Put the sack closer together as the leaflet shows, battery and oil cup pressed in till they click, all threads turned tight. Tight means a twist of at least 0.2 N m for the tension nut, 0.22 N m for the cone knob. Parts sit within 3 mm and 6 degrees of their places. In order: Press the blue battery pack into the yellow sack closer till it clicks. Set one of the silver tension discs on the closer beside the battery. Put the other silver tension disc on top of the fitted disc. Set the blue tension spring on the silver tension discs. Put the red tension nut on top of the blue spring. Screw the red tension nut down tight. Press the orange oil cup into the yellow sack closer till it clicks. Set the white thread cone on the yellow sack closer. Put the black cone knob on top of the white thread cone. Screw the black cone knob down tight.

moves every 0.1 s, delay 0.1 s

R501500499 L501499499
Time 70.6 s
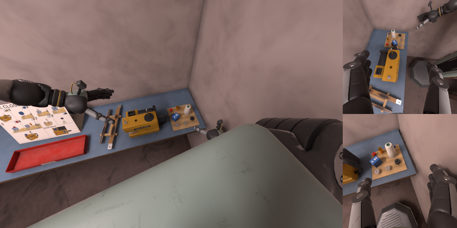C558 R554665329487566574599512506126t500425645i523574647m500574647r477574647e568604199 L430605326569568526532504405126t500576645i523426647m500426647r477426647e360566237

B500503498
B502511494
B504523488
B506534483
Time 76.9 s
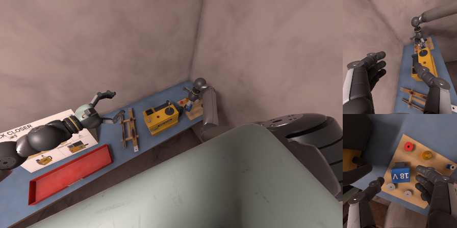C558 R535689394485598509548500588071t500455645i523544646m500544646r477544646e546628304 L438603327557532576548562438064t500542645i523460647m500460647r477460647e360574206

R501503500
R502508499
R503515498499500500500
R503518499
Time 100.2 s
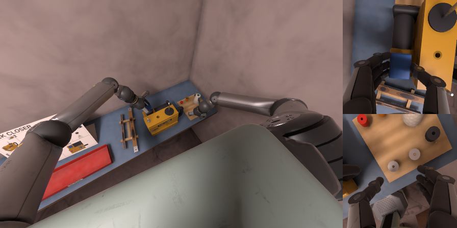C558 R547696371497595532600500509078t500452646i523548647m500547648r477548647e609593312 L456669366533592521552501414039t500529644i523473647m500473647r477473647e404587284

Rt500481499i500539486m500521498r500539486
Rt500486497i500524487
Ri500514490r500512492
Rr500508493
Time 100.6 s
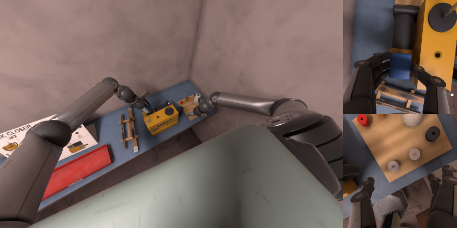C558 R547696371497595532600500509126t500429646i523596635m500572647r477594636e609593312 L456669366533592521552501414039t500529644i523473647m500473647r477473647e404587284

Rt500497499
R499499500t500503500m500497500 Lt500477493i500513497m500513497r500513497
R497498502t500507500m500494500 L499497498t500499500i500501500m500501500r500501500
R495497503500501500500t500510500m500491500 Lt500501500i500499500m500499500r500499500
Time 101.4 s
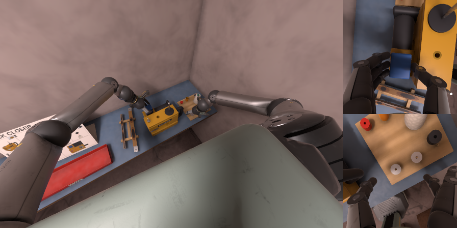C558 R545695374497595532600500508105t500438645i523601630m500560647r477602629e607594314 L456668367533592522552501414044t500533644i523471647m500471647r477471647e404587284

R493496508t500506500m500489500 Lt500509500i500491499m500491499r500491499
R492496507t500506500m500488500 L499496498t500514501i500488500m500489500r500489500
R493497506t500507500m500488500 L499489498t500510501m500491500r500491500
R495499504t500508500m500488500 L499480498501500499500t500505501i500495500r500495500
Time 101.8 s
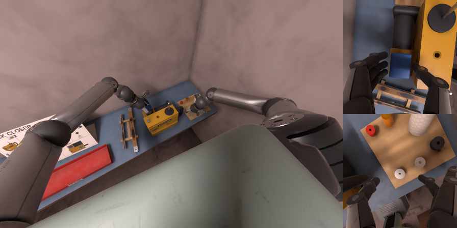C558 R542694377497595532600500508086t500445645i523601630m500548647r477602629e604596316 L456668366533592521552501414058t500539644i523463647m500463647r477463647e403586284

R498501501t500509500m500488500 L498472499t500501500
R500503499t500509500m500490500 L493471501504497495500
R500504499500499500500t500509500m500495500 L486474506510493489500
R499503498t500509500m500497500 L478482510517490485500
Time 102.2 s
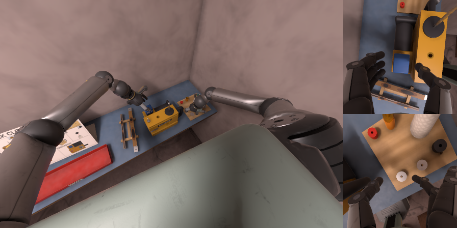C558 R541695379497595532600500508064t500453645i523601630m500534647r477602629e602597317 L454658367536590525553502415068t500544645i523458647m500458647r477458647e398584282

Rt500509500m500498500 L475489513523487484500e467529450
Rt500510500 L477495511527482487500e475536444
Rt500504499i500501499m500491498r500500501 L482499507528477491500
R501499499t500517496i500499501m500473491r500498502 L484502499524472494500
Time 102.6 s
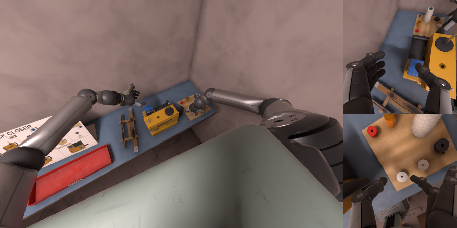C558 R541696379497595532600500509051t500463645i523601630m500531647r477602629e603597317 L445652374543568559571514431068t500544645i523458647m500458647r477458647e385596262

Rt500502499i500501499m500501500r500500501 L482503490516466495500
Rt500501500i500502498 L480504481506463494500
L478505475497462492500e515523479
Rt500498501 L477501472491463492500
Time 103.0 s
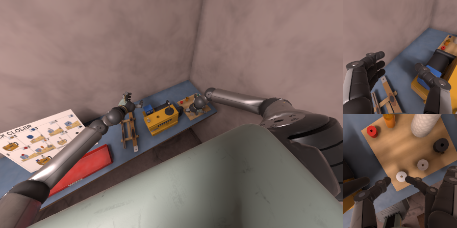C558 R541696379497595532600500509036t500470644i523601631m500524645r477602629e602597317 L436653372512549586595520476068t500544645i523458647m500458647r477458647e387612242

Ri500503497 L477496469486465492500
L477489466482468493500
L475482462480472496500
L474481458479479497500
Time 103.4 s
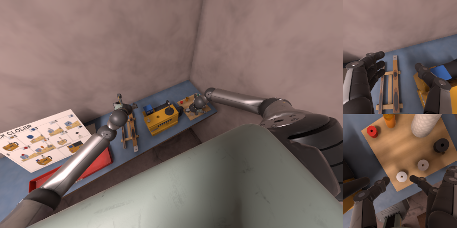C558 R541696379497595532600500509044t500468645i523601631m500530646r477603629e602597317 L425651358476566572597510524068t500544645i523458647m500458647r477458647e394619239

L472484455479486496500
L471491454480493494500
L468496454483499491500
L465502456488503490500
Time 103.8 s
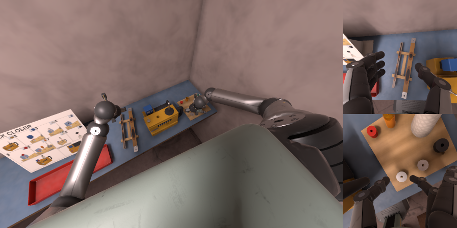C558 R541696379497595532600500509045t500468645i523601631m500530646r477603629e602597317 L413644340468584543590514541068t500544645i523458647m500458647r477458647e411630234

L462506460494504490500
L463508466499504492500
L468509472501504495500e544503503
L476509478502503497500e532500505
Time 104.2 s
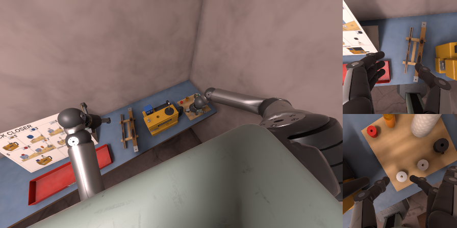C558 R541696379497595532600500509045t500468645i523601631m500530646r477603629e602597317 L397646323483592535594504535068t500544645i523458647m500458647r477458647e436636229

L484508484e519499502
L491505490e508500501
L497502495500500500500e501500500
hold
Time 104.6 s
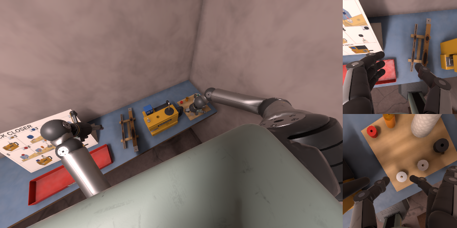C558 R541696379497595532600500509045t500468645i523601631m500530646r477603629e602597317 L389649316487592538595500532068t500544645i523458647m500458647r477458647e447636231

hold
hold
hold
hold
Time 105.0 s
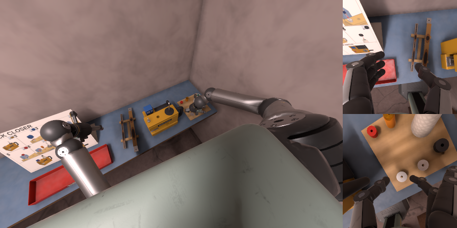C558 R541696379497595532600500509045t500468645i523601631m500530646r477603629e602597317 L389649316487592538595500532068t500544645i523458647m500458647r477458647e447636230

hold
L500500499
hold
L500500499
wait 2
R500501499501500500500
R501505498
R503510497501501499500
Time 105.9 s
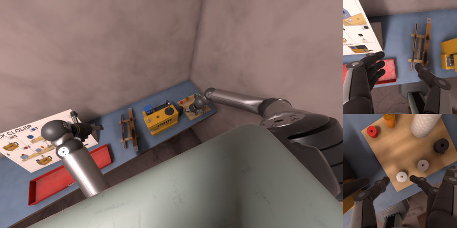C558 R541696379497595532600500509045t500468645i523601631m500530646r477603629e602597317 L390650316487592538595500532068t500544645i523458647m500458647r477458647e447636230

R503513498
R501514499501501500500
R500514498501500500500 L499500499
R499511498
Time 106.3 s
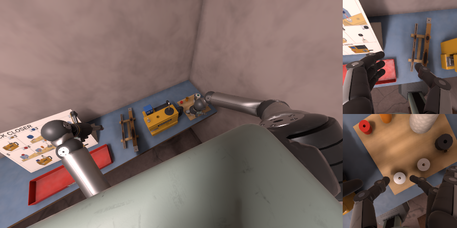C558 R542702379498594533600499507045t500468645i523601631m500530646r477603629e601599316 L390650316487592538595500532068t500544645i523458647m500458647r477458647e447636230

R500506499
R499502499
hold
hold
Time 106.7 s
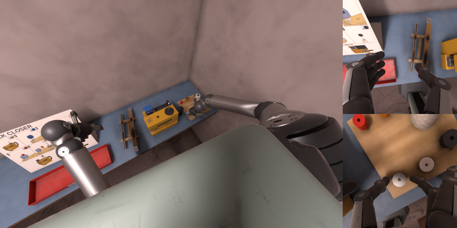C558 R542706379498594533600499508045t500468645i523601631m500530646r477603629e600601316 L389650316487592538595500532068t500544645i523458647m500458647r477458647e447636230

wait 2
Rt500503500i500502498m500497500
Rt500505500m500496500
Rm500496500
Rt500505500m500496500
Rt500505500m500496500
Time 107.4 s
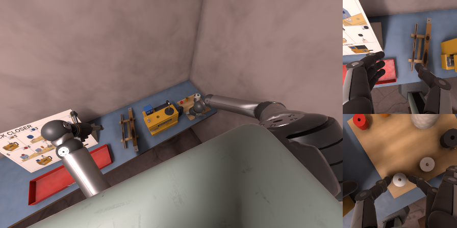C558 R542706379498594533600499508037t500472645i523600632m500526646r477603629e600601316 L389650316487592538595500532068t500544645i523458647m500458647r477458647e447636230

Rt500505500m500496500
Rt500505500m500496500
Rt500505500m500496500
Rt500505500m500496500
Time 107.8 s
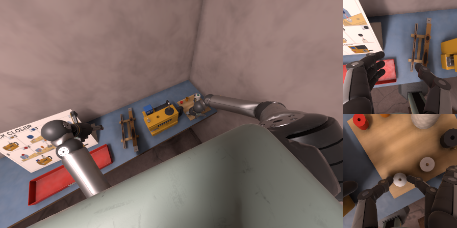C558 R542706379498594533600499508028t500477645i523600632m500522646r477603629e600601316 L389650316487592538595500532068t500544645i523458647m500458647r477458647e447636230

Rt500503499i500502498m500495499r500499501
Rt500506497i500499500m500489496r500495504
Rt500510496i500496503m500483494r500494505
Ri500494504m500484494r500494505
Rt500510497i500495503m500484495r500494505
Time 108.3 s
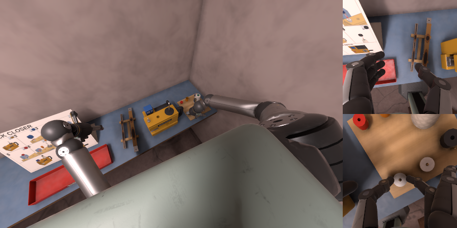C558 R542706379498594533600499508025t500478644i523596635m500521646r477599632e600601316 L389650316487592538595500532068t500544645i523458647m500458647r477458647e447636230

R500495499i500498502r500494505
R500488498r500493505
R500476498501500503500i500501499
R500463498501500509500
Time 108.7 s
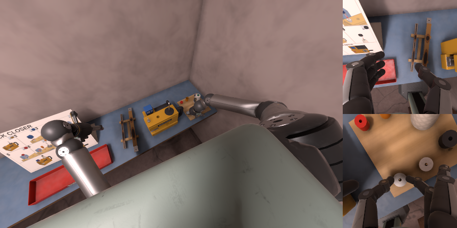C558 R542704378498594533600499508025t500478644i523589640m500520646r477592638e601600316 L389650316487592538595500532068t500544645i523458647m500458647r477458647e447636230

R499453496501500514500i500498501r500496502
R498445493502499517500i500496502r500496502 L500499498
R494442489502499518500
R488441485502499517500i500495502r500495502
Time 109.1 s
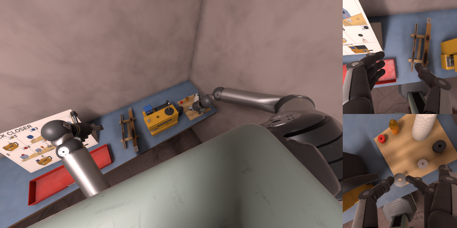C558 R541684377480591536598518508025t500478644i523587641m500520646r477586641e613586313 L389650316487592538595500532068t500544645i523458647m500458647r477458647e447636230

R480445479502499515500i500495502r500495502
R473452474501499513500i500495502r500495502
R465460469500500510500i500495502r500496502
R458470466500501506500
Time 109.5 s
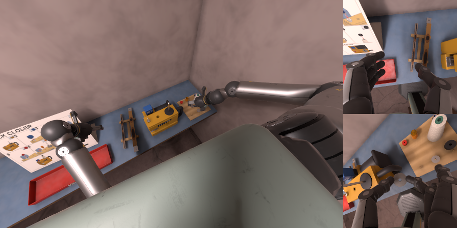C558 R533661369460584537591539510025t500478644i523581643m500520646r477581644e623568310 L389650316487592538595500532068t500544645i523458647m500458647r477458647e446636231

R452480465
R447488466500501499500
R446494470499501495500
R447499475498501492500
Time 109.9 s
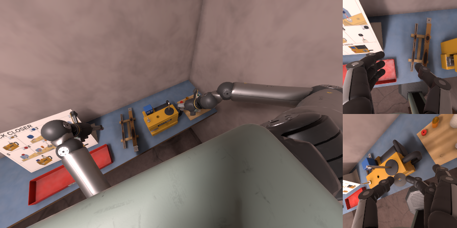C558 R512651355457582538590544508025t500478644i523578645m500520646r477578645e617578313 L389650316487592538595500532068t500544645i523458647m500458647r477458647e446636231

R451500481499501491500
R463500488499501492500e430523536
R473500492499501494500e447492538
R481501493499501494500e458470541
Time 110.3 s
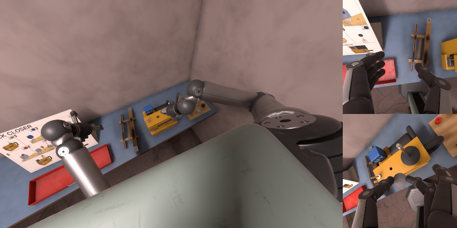C558 R492651346466587537594534506025t500478644i523578645m500520646r477578645e589598327 L390650316487592538595500532068t500544645i523458647m500458647r477458647e447636230

R484501494499501494500e458461540
R483500496499501494500e457462533
R482501496499501494500e456467525
R476501495499501493500e445465521
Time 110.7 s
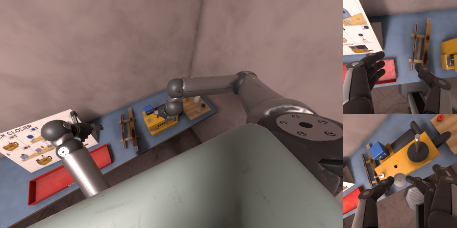C558 R484651344474590536596526505025t500478644i523578645m500520646r477578645e570583343 L390650316487592538595500532068t500544645i523458647m500458647r477458647e447636230

R465502495498501489500e423456518
R457502497498501486500e413455509
R460501499499501487500e425468497
R469500500499501490500e444480491
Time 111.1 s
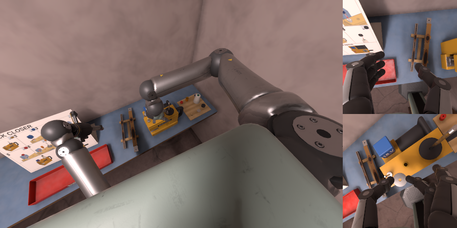C558 R470653342489593535599511503025t500478644i523578645m500520646r477578645e539566350 L390650316487592538595500532068t500544645i523458647m500458647r477458647e447636230

R482502500499501494500e466490492
R492504500499501497500e480495494
R499505500e490494497
R500504500500500500500e495494499
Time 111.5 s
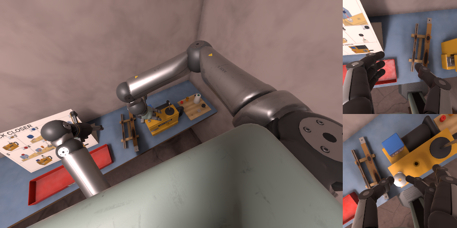C558 R461654343500594534600500501025t500478644i523578645m500520646r477578645e522560347 L390650316487592538595500532068t500544645i523458647m500458647r477458647e448636230

R501503500e497497499
R500502499e497496499
R500501499e498493500
Re498493500
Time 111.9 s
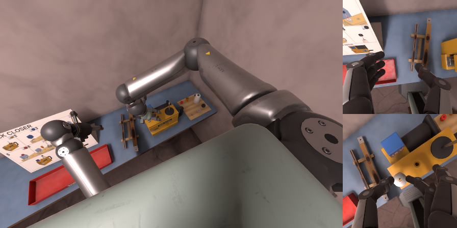C558 R461656343500594534600499501025t500478644i523578645m500520646r477578645e520557346 L390650316487592538595500532068t500544645i523458647m500458647r477458647e447636230

R501500498e496492499
Re496492499
hold
hold
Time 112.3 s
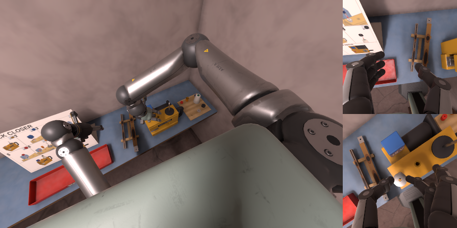C558 R461657343500594534600500501025t500478644i523578645m500520646r477578645e518554346 L390650316487592538595500532068t500544645i523458647m500458647r477458647e447636230

hold
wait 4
R502500500
R503500500
hold
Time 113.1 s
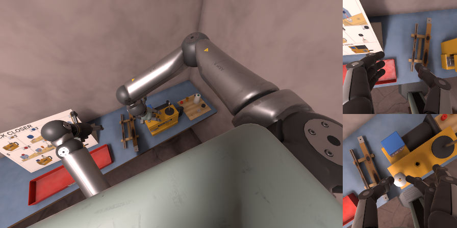C558 R461657343500594534600500501025t500478644i523578645m500520646r477578645e519554346 L390650316487592538595500532068t500544645i523458647m500458647r477458647e447636230

R501499499
hold
hold
R500500499500500499500
R500502499500500497500e490495497
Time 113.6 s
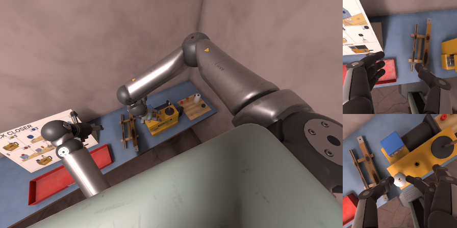C558 R461657343500594534600500501025t500478644i523578645m500520646r477578645e519554346 L390650316487592538595500532068t500544645i523458647m500458647r477458647e447636230

R500503499e489493496
R499503499500500498500e491495497
R500504499e492496497
R501505499e494497498
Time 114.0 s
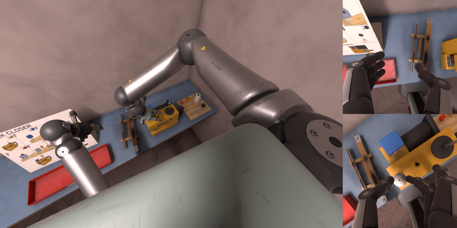C558 R461658343503594533600496501025t500478644i523578645m500520646r477578645e515551345 L390649316487592538595500532068t500544645i523458647m500458647r477458647e447636230

R502505499
R501504500
R501504499
R501504499
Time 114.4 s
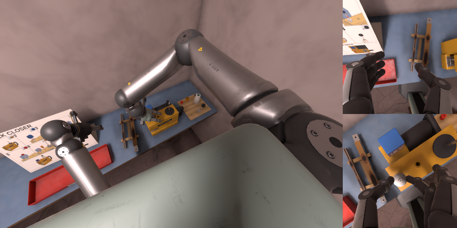C558 R461660343504594533600496501024t500478644i523578645m500520646r477578645e513551344 L390649316487592538595500532068t500544645i523458647m500458647r477458647e447636230

R501505499
R501505499
R501504499
R501504499
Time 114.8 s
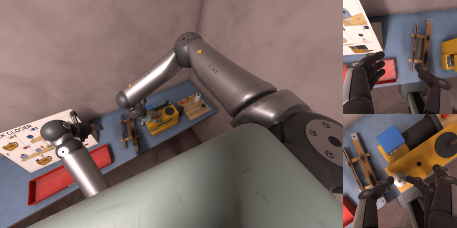C558 R461663343504594533600496501025t500478645i523578645m500520646r477578645e513553344 L390649316487592538595500532068t500544645i523458647m500458647r477458647e447636230

R501504499
R501504499
R501504499
R501504499
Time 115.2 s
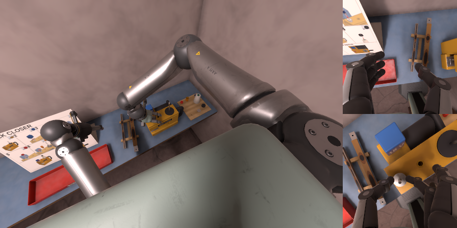C558 R461665343504594533600496501025t500478645i523578645m500520646r477578645e512554343 L390649316487592538595500532068t500544645i523458647m500458647r477458647e447636230

R501503500
R501502500
R501502499
R501502499
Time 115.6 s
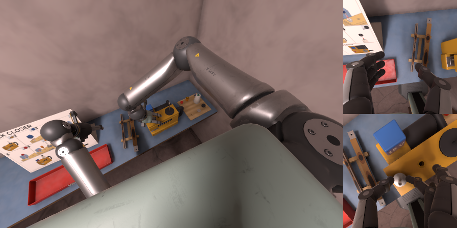C558 R461667343504594533600496501025t500478645i523578645m500520646r477578645e512555343 L390649316487592538595500532068t500544645i523458647m500458647r477458647e447636230

R501502499
R501501499
R501501499
hold
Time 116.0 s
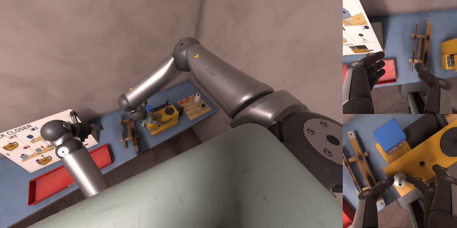C558 R461668343504594534600496501024t500479644i523578645m500521646r477578645e512556343 L390649316487592538595500532068t500544645i523458647m500458647r477458647e447636230

Rm500483494
hold
R501499499500500500500
hold
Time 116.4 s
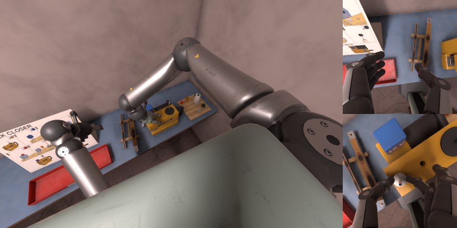C558 R461668344503594534600496501024t500479644i523578645m500521646r477578645e512556343 L390649316487592538595500532068t500544645i523458647m500458647r477458647e447636230

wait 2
Rt500508498m500486495
R501500499t500503499m500494498
R501501498t500499500m500501500
hold
Rt500499500
